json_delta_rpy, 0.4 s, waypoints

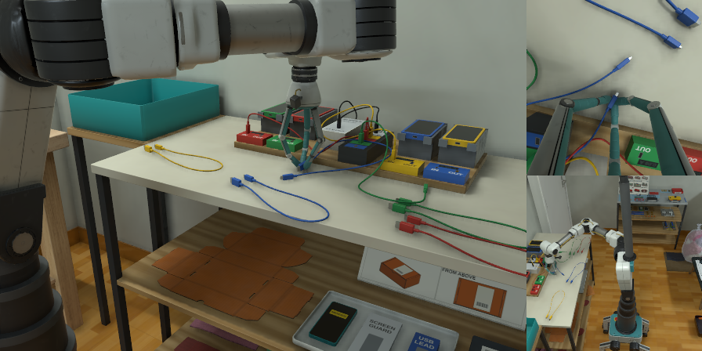R 646 -191 17, 0 0 -100, 26 97 0, 5, tips 0 -13 200, 4 4 199, -6 5 199. Base. Camera -305 -700 403, 78 51 -36, 55 -84 0

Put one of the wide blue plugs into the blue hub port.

{"arm": {"position": {"x": 5.5, "y": -8.4, "z": 40.0}, "rotation": {"roll": -0.1, "pitch": -0.3, "yaw": 0.2}, "grip": 0.04, "thumb": {"thumb_x": 0.0, "thumb_y": 17.5, "thumb_z": -6.5}, "index": {"index_x": -18.1, "index_y": -13.5, "index_z": -9.5}, "middle": {"middle_x": 17.1, "middle_y": -11.6, "middle_z": -8.6}}, "base": {"forward": 0.1, "left": -0.1, "turn_left": 0.0}}
